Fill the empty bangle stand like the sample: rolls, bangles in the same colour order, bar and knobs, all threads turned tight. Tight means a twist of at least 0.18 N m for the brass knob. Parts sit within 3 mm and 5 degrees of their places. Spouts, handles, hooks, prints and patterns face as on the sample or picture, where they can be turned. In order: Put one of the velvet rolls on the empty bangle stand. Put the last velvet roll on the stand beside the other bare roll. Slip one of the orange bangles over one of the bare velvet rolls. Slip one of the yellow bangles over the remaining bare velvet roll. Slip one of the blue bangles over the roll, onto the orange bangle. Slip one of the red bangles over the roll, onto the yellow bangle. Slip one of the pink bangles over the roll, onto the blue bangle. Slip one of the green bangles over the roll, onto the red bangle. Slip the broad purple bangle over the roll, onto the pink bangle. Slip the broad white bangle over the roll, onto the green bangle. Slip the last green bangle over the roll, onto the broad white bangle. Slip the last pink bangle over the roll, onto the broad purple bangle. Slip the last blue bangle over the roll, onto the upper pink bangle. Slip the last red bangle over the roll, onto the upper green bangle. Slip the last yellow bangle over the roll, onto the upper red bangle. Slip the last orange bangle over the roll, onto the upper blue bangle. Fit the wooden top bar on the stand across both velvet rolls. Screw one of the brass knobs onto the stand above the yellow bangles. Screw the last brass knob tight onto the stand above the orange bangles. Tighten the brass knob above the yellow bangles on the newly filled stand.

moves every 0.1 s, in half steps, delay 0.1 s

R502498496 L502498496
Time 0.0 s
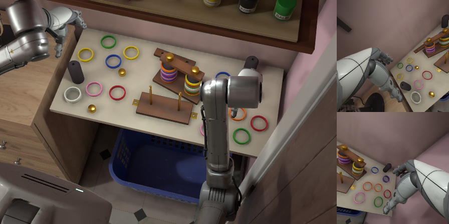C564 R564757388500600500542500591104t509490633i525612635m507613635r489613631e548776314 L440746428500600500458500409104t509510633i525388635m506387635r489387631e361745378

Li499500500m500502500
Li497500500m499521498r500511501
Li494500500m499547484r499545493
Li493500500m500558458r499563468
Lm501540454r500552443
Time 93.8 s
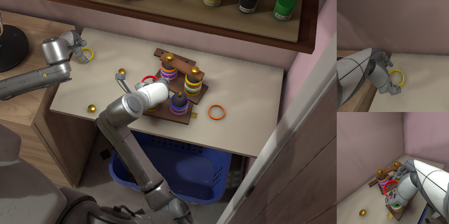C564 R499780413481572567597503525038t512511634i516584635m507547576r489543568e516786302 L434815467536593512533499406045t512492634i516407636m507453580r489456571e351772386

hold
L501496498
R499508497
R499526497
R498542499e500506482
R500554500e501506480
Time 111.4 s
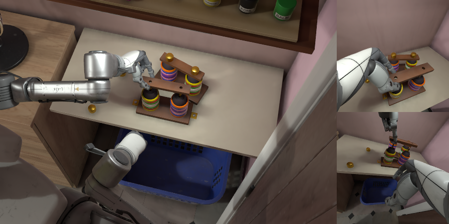C564 R481797361480597516562500578044t512509634i516592635m507547580r489543571e531783275 L499779416549586484476495403021t513483634i517440636m507451568r489453560e385768395

Lt501481497
Lt501481497
Lt501481497
L498500499t501482497
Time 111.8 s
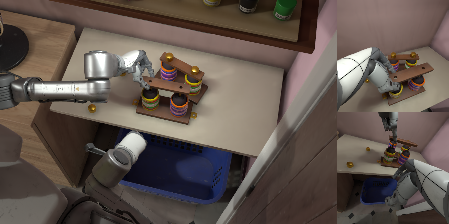C564 R481797361480597516562500578044t512509634i516592635m507547580r489543571e531783275 L499779416549586484476495403021t513483634i517440635m507451568r489453560e385768395

L498506499t501482497
L496512498500502500500t501481497
L496516498502502501500t501481497
L498516499502502501500t501481497
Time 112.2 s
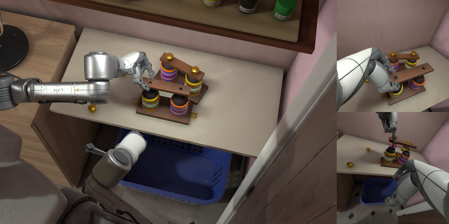C564 R481797361480597516562500578044t512509634i516592635m507547580r489543571e531783275 L499781416549586483475495403021t513483634i517440635m507451568r489453560e385769394

L498518499t501482497e493502501
L498518499t501482497
L498518499t501481497
L499518497t501481497
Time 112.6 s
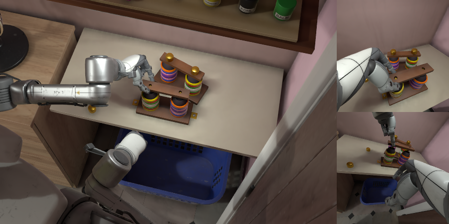C564 R481797361480597516562500578044t512509634i516592635m507547580r489543571e531783275 L499786417548586484474496403021t513483634i517440635m507451568r489453560e383770394

L496518498t501481497
L496516498t501482497
L498510499t501482497
Lt501481497
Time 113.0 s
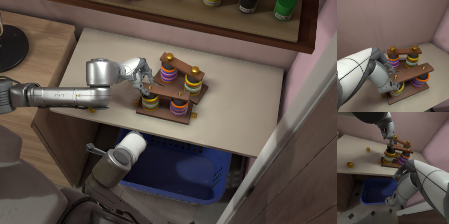C564 R481797361480597516562500578044t512509634i516592635m507547580r489543571e531783275 L498790416548586483474496403021t513483634i517440635m507451568r489453560e383771392

Lt501481497
Lt501481497
Lt500486498i502513495
L497498496t500495500i501504499
L496498494t500501500i500499500
hold
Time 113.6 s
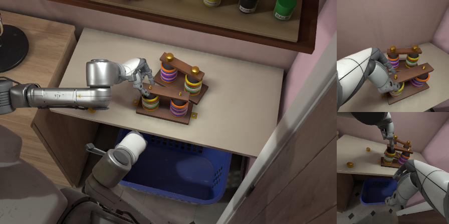C564 R481797361480597516562500578044t512509634i516592635m507547580r489543571e531783275 L498790416548586484474496403023t513484634i517440636m507451568r489453560e382772392

L496498494t500501500
L497498492i500500499
L497498492t500503499i500498499
L497500492t499505500i499493499m500501503r500501503
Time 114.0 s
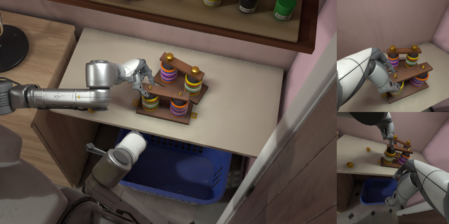C564 R481797361480597516562500578044t512509634i516592635m507547580r489543571e531783275 L498790415548586484475496403026t513485634i517436636m507451568r489453560e382772391

L496496494t499506500i499485499m500501504r500503506
L490478497i499479498m500501508r500503507
L481462502502500501500t500501500i500486500m500500505r500502507
L459464501504502506500t500499500i500495501m500500506e475480523
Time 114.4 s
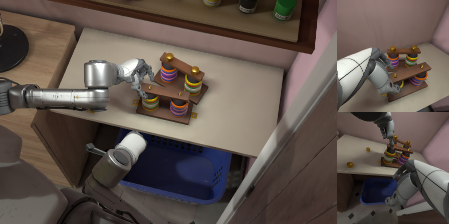C564 R481797361480597516562500578044t512509634i516592635m507547580r489543571e531783275 L497787415548586484474496403040t512491634i516417634m507453574r489456567e382772391

L438478498505506512500t500497500i500501501m500501505r500500503
L424506490509508518500
L417532487511508522500t501497500i500501500m500500502r500500501
L413546485511510523500t500497500
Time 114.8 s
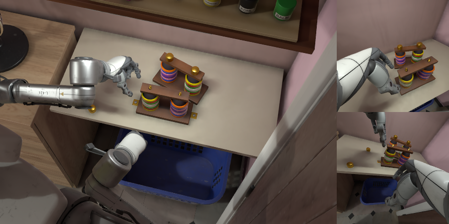C564 R481797361480597516562500579044t512509634i516592635m507547580r489543571e531783275 L483786414539591487471499404038t512489634i516416635m507453580r489457571e374769395

L412548482511510523500t500497500e431492499
L412546484512510524500t500497500e433488499
L413546485512510524500t500497500e436490494
L418544485511508523500t500497500e442490491
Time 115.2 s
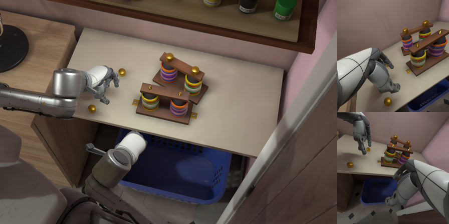C564 R481797361480597516562500578044t512509634i516592635m507547580r489543571e531783275 L464796411522597493464502407034t513485634i516417635m507453580r489457571e359768394

L425542484509508522500t500497500
L443544489508508520500
L461544493508506515500
L475542496505504512500
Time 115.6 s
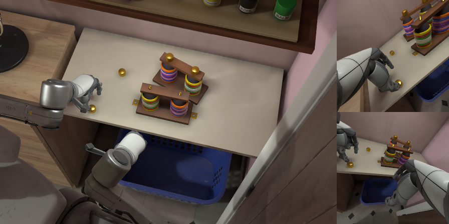C564 R480797361480597516562500578044t512509634i516592635m507547580r489543571e531783275 L449806409507600499459502409031t513482634i516417635m507453580r489457571e347767391

L484534496503504511500
L493520496
hold
hold
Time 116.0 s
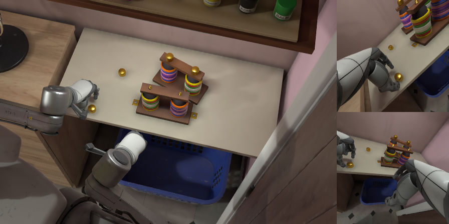C564 R481797362480597516562500578044t512509634i516592635m507547580r489543571e531783275 L446812409501600502456502410031t513482634i516417635m507453580r489457571e346768389

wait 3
L501498498
hold
L501498498
hold
hold
L499512497502500501500i500502500
L501524498t501497500i500505500e501504498
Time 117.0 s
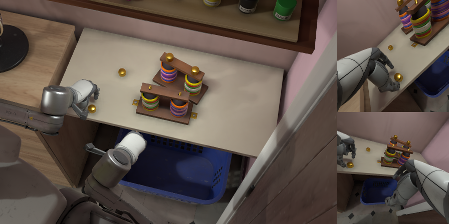C564 R481797361480597516562500578044t512509634i516592635m507547580r489543571e531783275 L446812409501600501457502410031t513482634i516417635m507453580r489457571e346768389

L501528498e501504498
L499524497t501496500i500505500
L499514497t501497500i500505500
Lt501497500i500505500
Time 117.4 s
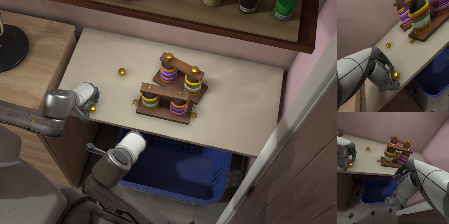C564 R481797361480597516562500578044t512509634i516592635m507547580r489543571e531783275 L447818409501600502456502410026t514479634i516422635m507453580r489457571e346769388

Lt501497500i500505500
Lt501497500i500505500
Lt501497500i500505500
Lt501497500i500505500
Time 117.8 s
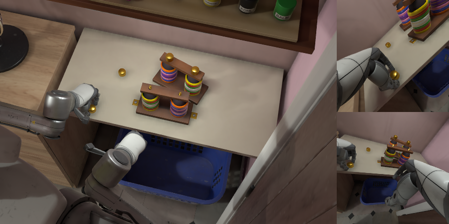C564 R481797361480597516562500578044t512509634i516592635m507547580r489543571e531783275 L447818409501600502456502410019t514475634i517428635m507453580r489457571e346769388

Lt500497501i500505500
Lt500497501i500505500
Lt500499500i500502499
Lt501490497i502510496m500500498r500500499
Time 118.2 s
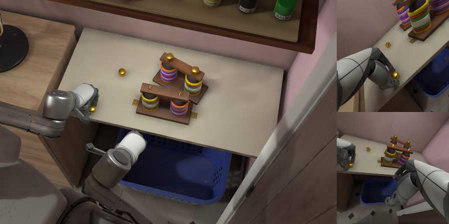C564 R481797361480597516562500578044t512509634i516592635m507547580r489543571e531783275 L447818409501600502456502410014t515473635i516432636m507453580r489457571e346769388

Lt501480494i503519493m500500496r500500497
L499496497t502474492i504524491
L502478496t502475492i504523491m500500497r500500497
L505458498t502474492i504523491m500500497r500500497
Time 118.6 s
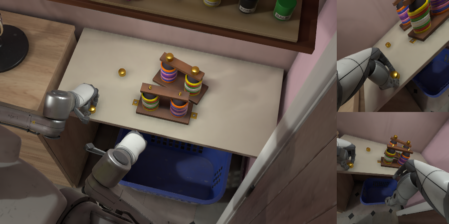C564 R481797362480597516562500578044t512509634i516592635m507547580r489543571e531783275 L447818409501600502456502410012t515472634i517435635m507453577r489457569e346769388

L521440499t502474492m500500497r500500497
L537432503t502475492m500500497r500500497e546486533
L556426504t502475492m500500497r500499497e568484539
L567424505t502475492m500500497r500499497e582486537
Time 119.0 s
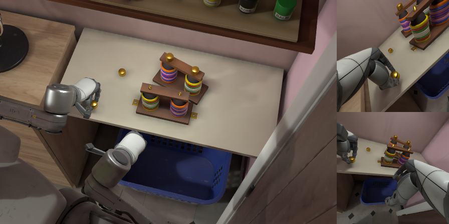C564 R480797361480597516562500578044t512509634i516592635m507547580r489543571e531783275 L451807409501600502457502410011t515471634i517435635m507452574r489457565e351767392

L574422504t502475492m500500497r500499497e590486535
L572424503t502475492m500500497r500499498e591480533
L572424503t502475492m500499497e590474530
L572428505t502475492r500498499e589470528
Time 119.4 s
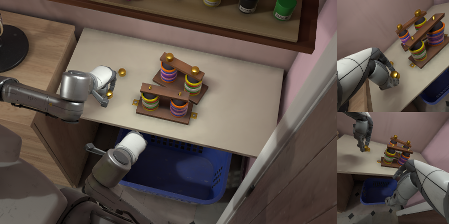C564 R481797362480597516562500578044t512509634i516592635m507547580r489543571e531783275 L466791410501600502457502410011t515471634i517435635m507452570r489455561e369764400

L578434506t502475492e593470520
L585448505t502475492e594470514
L589472505t502475492e588474504
L587492506t502475492e578480497
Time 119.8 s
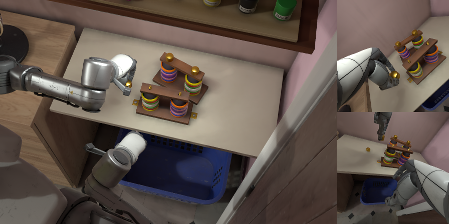C564 R481797361480597516562500578044t512509634i516592635m507547580r489543571e531783275 L483778412500600502456502410012t515471634i517435635m507451568r489453560e389757404

L567504505t502475492e557488493
L544508502t502475492e534494495
L518506500t502475492
Lt502475492
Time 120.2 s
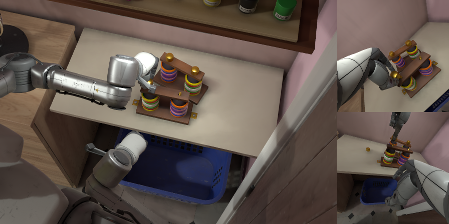C564 R481797361480597516562500578044t512509634i516592635m507547580r489543571e531783275 L498778413500600502457502410012t515471634i517435635m507451568r489453560e403754403

Lt502475492
Lt502475492
Lt502475492
L498498499t502475492
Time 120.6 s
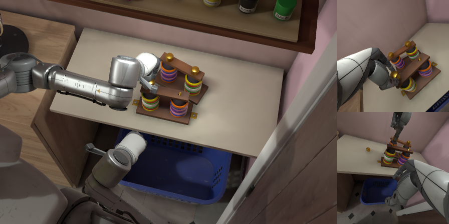C564 R481797361480597516562500578044t512509634i516592635m507547580r489543571e531783275 L499779413501600502456502410012t515471634i517435635m507451568r489453560e403754403

Lt502475492
Lt502475492
Lt502475492
L496498500t502475492
Lt502475492
Lt502475492
Lt502475492
Lt502475492
L498500499498500499500t502475492
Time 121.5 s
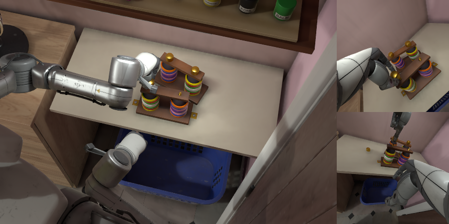C564 R481797361480597516562500578044t512509634i516592635m507547580r489543571e531783275 L499779413501600502456502410012t515471634i517435635m507451568r489453560e403754403

L499504502497500501500t502475492
L498508504497500501500t502475492
L497510501t502475492
L496514498t502475492
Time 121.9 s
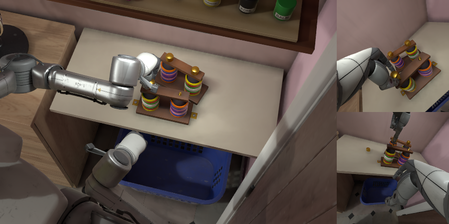C564 R481797361480597516562500578044t512509634i516592635m507547580r489543571e531783275 L499780414500600500456500410012t515471634i517435635m507451568r489453560e403755403

L498516499t502475492
L498516499t502475492
L496516498t502475491
L497512496500504500500t502475491
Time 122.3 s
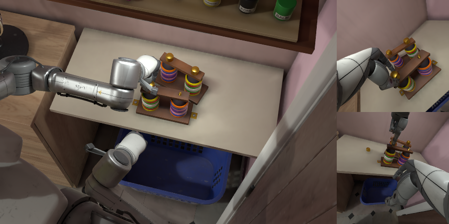C564 R481797361480597516562500578044t512509634i516592635m507547580r489543571e531783275 L499784414500600500456501410012t515471634i517435635m507451568r489453560e402756402

L498504499500512500500t502475492
L498500499500522500500t502475492
L498500499498536499500t502475492
L498500499498546499500t502475492e462478526
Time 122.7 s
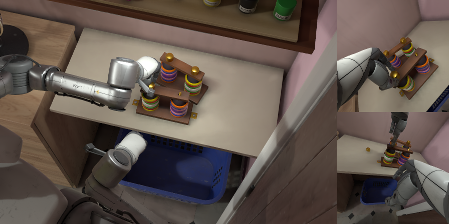C564 R481797361480597516562500578044t512509634i516592635m507547580r489543571e531783275 L499785414500600500446501416012t515471634i517434635m507451568r489453560e400756403

L498500499500550500500t502475492
L496498498501540498500t502475492
L496496498498520499500t502475492
L498494499t501475492
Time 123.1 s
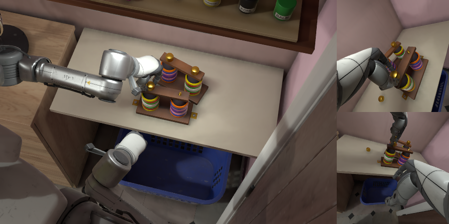C564 R481797361480597516562500578044t512509634i516592635m507547580r489543571e531782275 L499785414501600500423501436012t515471634i517434635m507451568r489453560e392752407

L498494499500500500500t501475492
Lt501475492
Lt502474492
Lt501475492
L496496498500498500500t501475492
L496496498500492500500t501474492
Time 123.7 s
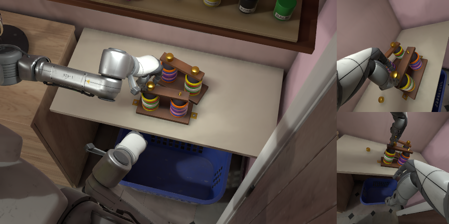C564 R481797361480597516562500578044t512509634i516592635m507547580r489543571e531783275 L499785414501600500423501436012t515471634i517434635m507451568r489453560e392752408

L496496498500482500500t501475492
L498498499500476500500t501475492
L496500498500472500500t501475492
L496500498500468500500t501474491
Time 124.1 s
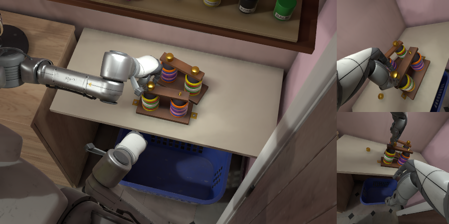C564 R481797361480597516562500578044t512509634i516592635m507547580r489543571e531783275 L499785414501600500430501428012t515471634i517435635m507451568r489453560e394753406

L497502501500468500500t501475492e526508489
L498504499500470500500t501475492
L496504498499476502500t501475491
L498504499499482502500t501475491
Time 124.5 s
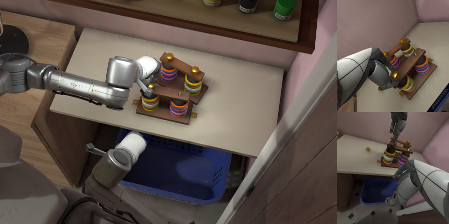C564 R481797361480597516562500578044t512509634i516592635m507547580r489543571e531783275 L499785414502600500448501414012t515471634i517435635m507451568r489453560e399756403

L498504499502488501500t501475492
Lt501474492
Lt501474492
Lt501474491
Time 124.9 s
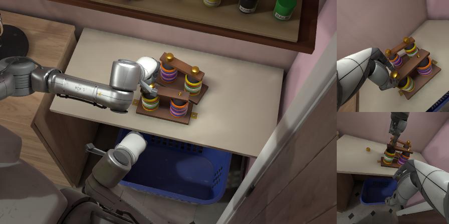C564 R481797361480597516562500578044t512509634i516592635m507547580r489543571e531783275 L499785414501600501457501410012t515471634i517435635m507451568r489453560e401757402

Lt501474491
L498502499499506502500t501474491
L498500499499512502500t501474492
L498500499500524500500t501475492
L498500499500538500500t501474491
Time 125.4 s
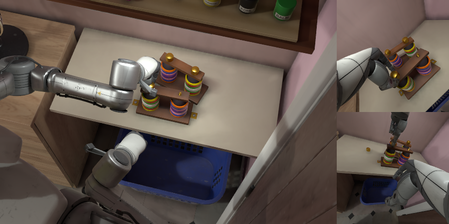C564 R481797361480597516562500578044t512509634i516592635m507547580r489543571e531783275 L499785414500600500454501411012t515471634i517435635m507451568r489453560e401756402

L497500496498546499500t501474492
L496500498498550499500t501474491e461474527
L498498499500540500500t501474492
L498494499500520500500t501474491
